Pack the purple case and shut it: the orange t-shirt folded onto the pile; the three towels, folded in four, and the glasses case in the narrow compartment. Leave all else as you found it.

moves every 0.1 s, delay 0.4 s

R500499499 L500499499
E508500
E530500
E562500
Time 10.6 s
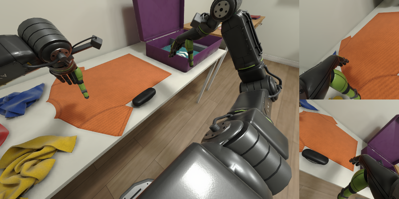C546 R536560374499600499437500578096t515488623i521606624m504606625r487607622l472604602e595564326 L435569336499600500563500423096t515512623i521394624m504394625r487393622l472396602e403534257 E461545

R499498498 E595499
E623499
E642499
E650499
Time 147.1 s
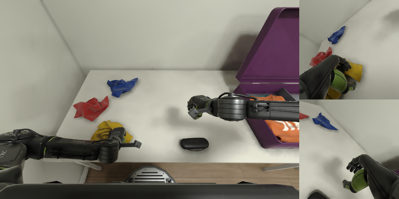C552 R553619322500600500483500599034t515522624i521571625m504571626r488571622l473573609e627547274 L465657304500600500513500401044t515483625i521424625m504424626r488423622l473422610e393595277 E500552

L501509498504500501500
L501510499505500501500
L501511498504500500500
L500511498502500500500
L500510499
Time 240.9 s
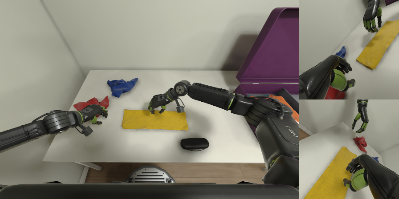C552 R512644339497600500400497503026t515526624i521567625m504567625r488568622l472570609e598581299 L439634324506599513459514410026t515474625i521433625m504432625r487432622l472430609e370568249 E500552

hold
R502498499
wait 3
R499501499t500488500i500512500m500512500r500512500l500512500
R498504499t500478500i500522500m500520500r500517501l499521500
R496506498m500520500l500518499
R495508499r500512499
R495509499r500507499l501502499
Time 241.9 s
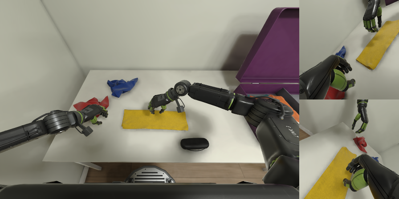C552 R512644339497600500400497503026t515526624i521567625m504567625r488568622l472570609e598581299 L439634324506599513459514410026t515474625i521433625m504432625r487432622l472430609e370568249 E500552

R497510499m500501500
R498510499500499500500
R499510499
R500511499
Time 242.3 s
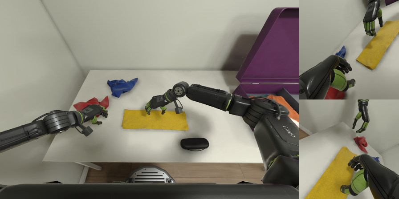C552 R510646339497600500400497503068t515505624i521589625m504588625r488586622l472589609e596582299 L439634324506599513459514410026t515474625i521433625m504432625r487432622l472430609e370568249 E500552

R501511499
R501510499
R501509499
R500507499
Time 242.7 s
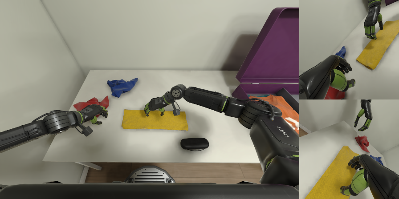C552 R509651339497600500400497502070t515504624i521589625m504589625r488590622l473589609e594585300 L439634324506599513459514410026t515474625i521433625m504432625r487432622l472430609e370568249 E500552

R500504499
R501501499
hold
hold
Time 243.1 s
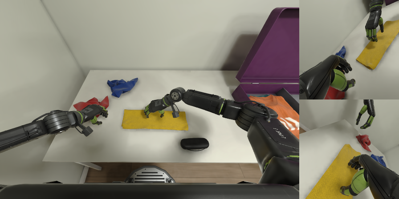C552 R509656339497600500400497502070t515504624i521589625m504589625r488590622l473589609e593587299 L439634324506599513459514410026t515474625i521433625m504432625r487432622l472430609e370568249 E500552

hold
R501501499
R501504499
R500507499
R500508499
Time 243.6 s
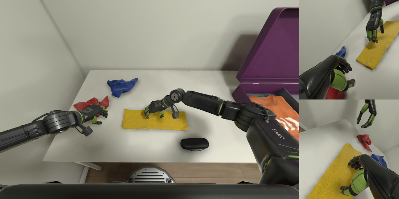C552 R509658339497600500400497502070t515504624i521589625m504589625r488590622l473589609e592588299 L439634324506599513459514410026t515474625i521433625m504432625r487432622l472430609e370568249 E500552

R501510499
R501510499
R501509499
R501508499
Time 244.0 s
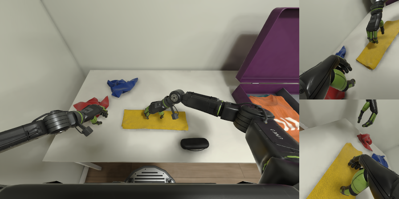C552 R509660339497600500400497502070t515504624i521589625m504589625r488590622l473589609e592589298 L439634324506599513459514410026t515474625i521433625m504432625r487432622l472430609e370568249 E500552

R500507498
R500505499
hold
hold
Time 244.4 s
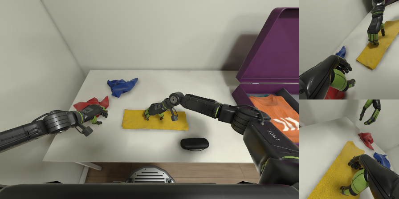C552 R509664339497600500400497502070t515504624i521589625m504589625r488590622l473589609e590591298 L439634324506599513459514410026t515474625i521433625m504432625r487432622l472430609e370568249 E500552

Rt500502500
hold
hold
R502503499
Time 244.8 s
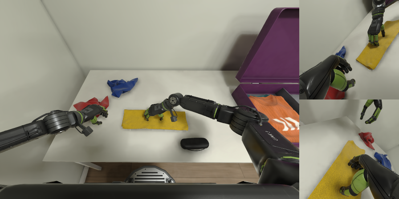C552 R509666339497600500400497502071t515503624i521589625m504589625r488590622l473589609e589592298 L439634324506599513459514410026t515474625i521433625m504432625r487432622l472430609e370568249 E500552

R502504499t500503501m500501500
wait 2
Ri499501500m499501500
hold
Rt500505500i500495500m500496500r500495500l500497500
R501505498t500504500m500495500l500497500
Rm500495500r500495500l500498500
Ri500495500m500495500r500495500l499502499
Ri500495500m500495500r500495500l499503498
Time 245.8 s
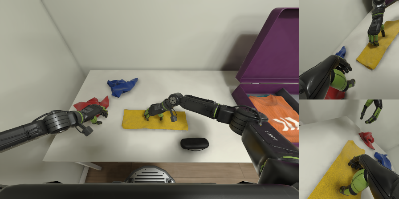C552 R509666339497600500400497502070t515504625i521589625m504589625r488590622l473589609e589592298 L439634325506599513459514410026t515474625i521433625m504432625r487432622l472430609e370568249 E500552

Rt499506500i500495500m500495500r500495500l499504498
Rt499501500i500495500m500495500r500495500l499508498
Ri500495500m500495500r500495500
Ri500495500m500495500r500495500
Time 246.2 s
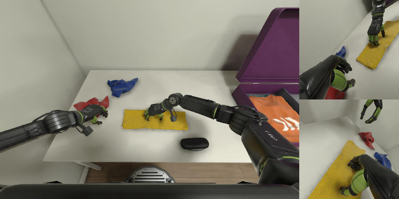C552 R508666339497600500400497502068t516503624i521586625m504585625r488585622l474582611e589593298 L439634325506599513459514410026t515474625i521433625m504432625r487432622l472430609e370568249 E500552

Ri500495500m500495500r500495500
Ri500495500m500495500r500495500
Ri500495500m500496500r500495500
Ri500495500m500496500r500495500
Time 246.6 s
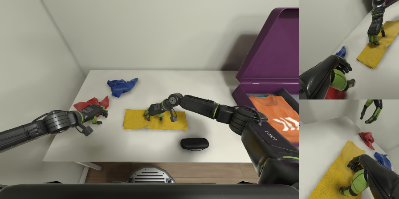C552 R508666339497600500400497502063t515502624i521580625m504580625r488577622l473588610e589593298 L439634325506599513459514410026t515474625i521433625m504432625r487432622l472430609e370568249 E500552

Ri500495500m500496500r500495500
Ri500495500m500496500r500495500
Ri500495500m500496500r500495500
Ri500495500m500496500r500495500
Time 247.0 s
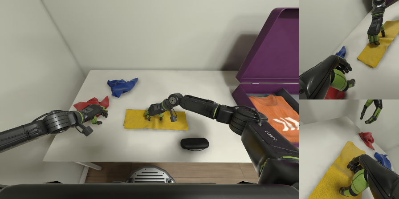C552 R508666339497600500400497502059t515502624i521576625m504575625r488571622l473590609e589593298 L439634325506599513459514410026t515474625i521433625m504432625r487432622l472430609e370568249 E500552

Ri500494500m500496500r500495500
Ri500494499m500501500r500495500
Ri500494499r500495500
Ri500494500r500494500
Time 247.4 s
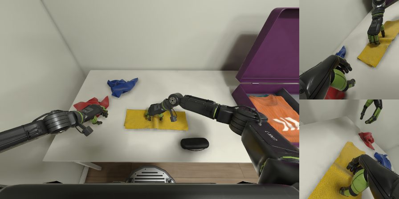C552 R508666339497600500400497502054t515502624i521571626m504571625r488565622l472590609e589593298 L439634325506599513459514410026t515474625i521433625m504432625r487432622l472430609e370568249 E500552

Rr500494500
Ri500494500r500494499
Ri500492499r500493499
Ri500492499r500494499
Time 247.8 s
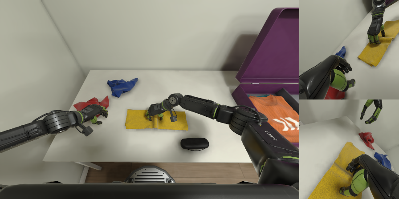C552 R508666339497600500400497502051t515502624i521567625m504569624r488559622l472590609e589593298 L439634325506599513459514410026t515474625i521433625m504432625r487432622l472430609e370568249 E500552

Ri500493499r500494500
Ri500494500
Ri500494500
Rt500504500i500496499r500501499l500501500
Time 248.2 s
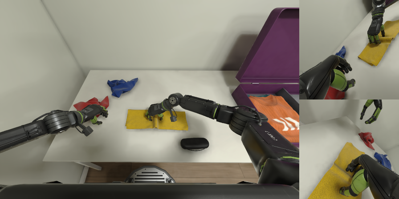C552 R508666339497600500400497502049t515502624i521562626m504569624r488553622l472590609e589593298 L439634325506599513459514410026t515474625i521433625m504432625r487432622l472430609e370568249 E500552

Rt501519500i499491496m500497500r500510499
Rt502535496i499484492m500493498r500509500l500499500
Rt503545490i499479490m501490497r500506500
Rt503539488i498481492m501488497r500497500l501499500
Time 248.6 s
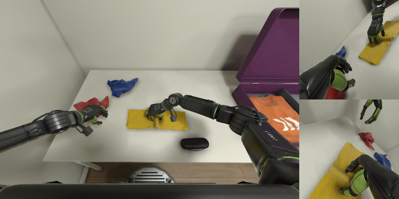C552 R508666339497600500400497502047t515502624i521557627m504569624r487548622l472590609e589593298 L439634325506599513459514410026t515474625i521433625m504432625r487432622l472430609e370568249 E500552

Rt503531489i498482493m500489498r500493500
Rt503530489i498481491m500492499r500493500
Rt503532488m500493499r500494500
Rt503534487m500494499
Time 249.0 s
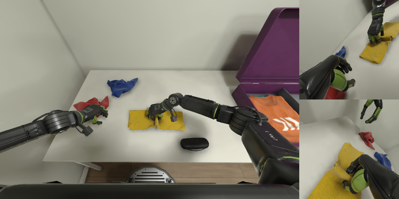C552 R509666339497600500400497502016t516523623i520547622m504563623r488556621l472587610e589593298 L439634325506599513459514410026t515474625i521433625m504432625r487432622l472430609e370568249 E500552

Rt504535486m500493499
Rt504536486i497482490m500494499
Rm500494498
Rt504537485m501494498
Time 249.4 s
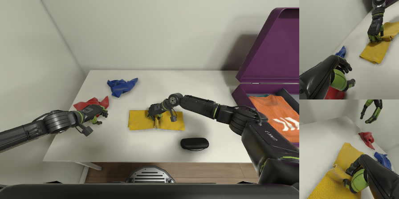C552 R509666339497600500400497502008t516525623i521545623m505552621r487549622l472584611e589593298 L439634324506599513459514410026t515474625i521433625m504432625r487432622l472430609e370568249 E500552

Rm501493498
hold
Rt504537484m500493497
Rt504538484
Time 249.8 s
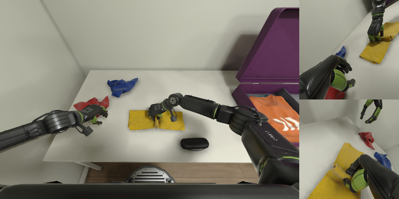C552 R509666339497600500400497502006t516526624i521545624m504549622r488548622l472584610e589593298 L439634324506599513459514410026t515474625i521433625m504432625r487432622l472430609e370568249 E500552

hold
hold
Rm501493497
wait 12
R502501498
R502496498
R502491498
R502485498
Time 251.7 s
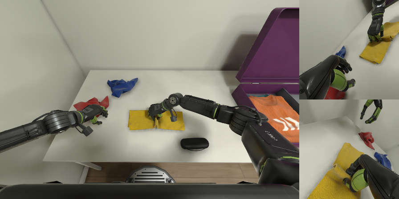C552 R509666339497600500400497502005t516526624i521546624m504548623r488547622l472585610e589593298 L439634324506599513459514410026t515474625i521433625m504432625r487432622l472430609e370568249 E500552

R501481498e506488504
R501479498m501492496
R501479499
R501479500
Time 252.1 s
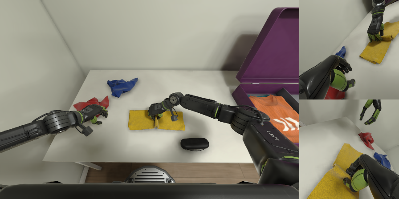C552 R509663339497600500400497502005t516527624i521546624m504548623r488547622l472585610e590592297 L439634324506599513459514410026t515474625i521433625m504432625r487432622l472430609e370568249 E500552

R500479500t504538483
R501479499
R501481499
R501483499
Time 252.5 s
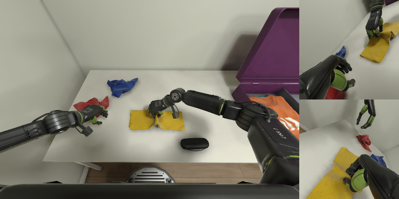C552 R509656338497600500400497502005t516527624i521546624m503547623r488547622l472586610e593587299 L439634324506599513459514410026t515474625i521433625m504432625r487432622l472430609e370568249 E500552

R500486499
R501490499
R501495499
hold
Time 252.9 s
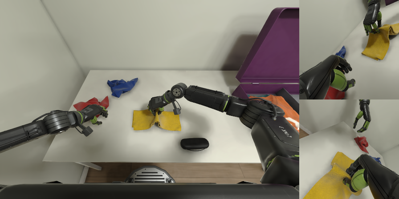C552 R509647339497600500400497502005t516527624i521546624m503547623r488547622l472586610e595584299 L439634324506599513459514410026t515474625i521433625m504432625r487432622l472430609e370568249 E500552

hold
hold
hold
R501491499 L501497499
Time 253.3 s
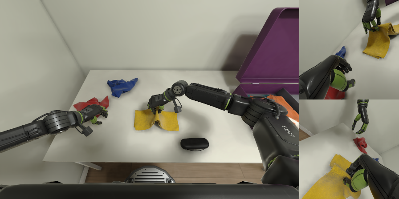C552 R509644339497600500400497502005t516527624i521546624m503547623r488547622l472586610e596582300 L439634324506599513459514410026t515474625i521433625m504432625r487432622l472430609e370568249 E500552

R501483500 L501495498
R503474501 L501493498
R504468501e506484503 L502493498
R506464502e507479504 L502492498
R507462503 L502491497
R508463503 L502490497
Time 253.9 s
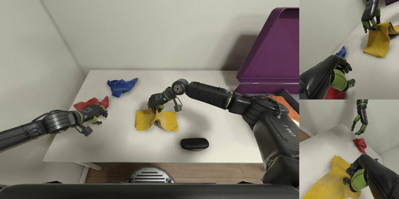C552 R509641339497600500400497502005t516527624i521546624m503547623r488547622l472586610e596581300 L439633324506599513459514410026t515474625i521433625m504432625r487432622l472430609e370568249 E500552

R509463503 L503490498
R510464504 L503490498
R511465505 L503490497
R513465505 L503490497
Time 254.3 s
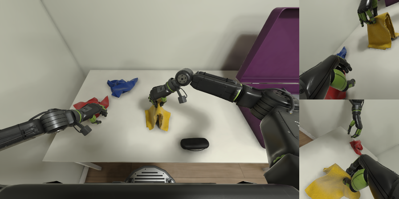C552 R510628340497600500400497502005t516527624i521546624m503547623r488547622l472587610e599573301 L439631324506599513459514410026t515474625i521433625m504432625r487432622l472430609e370566248 E500552

R515466505500500501500 L504490498
R517467506 L504490498
R520468506500500501500e508486496 L504490498
R522468506500500501500e509485495 L505490498
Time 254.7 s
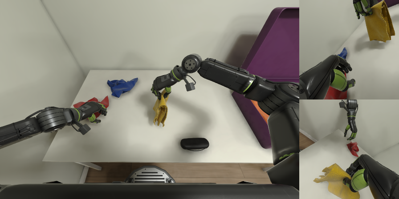C552 R515611342497600500400497502005t516527624i521546624m503547623r488547622l472587610e602566302 L440626323506599513459514410026t515474625i521433625m504432625r487432622l472430609e369565248 E500552

R524469507500500501500e508487495 L505490498
R524473507500500501500e506490496 L505490497
R522476506e506489496 L505490498
R518482505 L504493499
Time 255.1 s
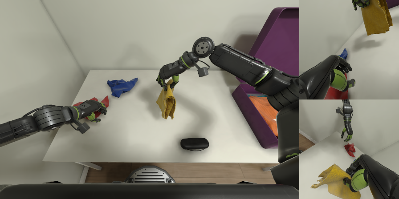C552 R521598345495600500400495502005t516527624i521546624m503547623r488547622l472587610e605561300 L442623322506599513459514410026t515474625i521433625m504432625r487432622l472430609e369564248 E500552

R513486503500500500500 L503495499
R507491501
hold
hold
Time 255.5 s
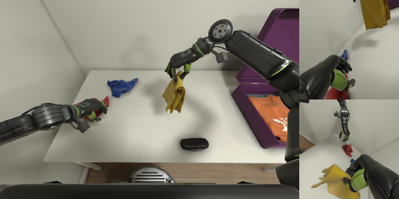C552 R531587349493600500400493502005t516527624i521546624m503547623r488547622l472587610e608556298 L443619322506599513459514410026t515474625i521433625m504432625r487432622l472430609e369564249 E500552

hold
hold
hold
R500500498
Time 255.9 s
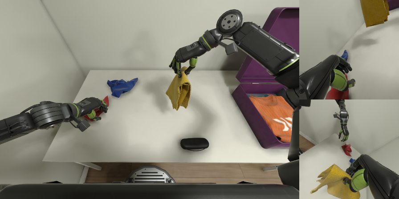C552 R535582350493600500400493502005t516527624i521547624m503547623r488547622l472587610e609554298 L444618322506599513459514410026t515474625i521433625m504432625r487432622l472430609e369564249 E500552

hold
hold
hold
hold
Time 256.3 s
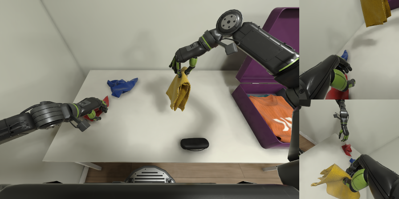C552 R534582350493600500400493502005t516527624i521547624m503547623r488547622l472587610e609554298 L444618322506599513459514410026t515474625i521433625m504432625r487432622l472430609e369564249 E500552

hold
hold
hold
hold
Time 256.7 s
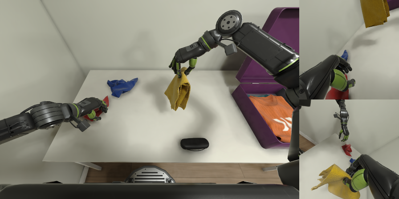C552 R534583350493600500400493502005t516527624i521547624m503547623r488547622l472587610e609554298 L444618322506599513459514410026t515474625i521433625m504432625r487432622l472430609e369564249 E500552

hold
hold
hold
hold
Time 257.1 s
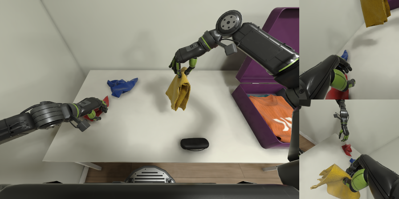C552 R534583350493600500400493502005t516527624i521547624m503547623r488547622l472587610e609554298 L444618322506599513459514410026t515474625i521433625m504432625r487432622l472430609e369564249 E500552

hold
hold
hold
hold
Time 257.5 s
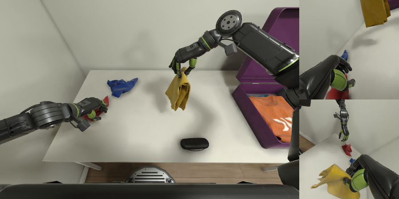C552 R534583350493600500400493502005t516527624i521547624m503547623r488547622l472587610e609554298 L444618322506599513459514410026t515474625i521433625m504432625r487432622l472430609e369564249 E500552

hold
hold
hold
hold
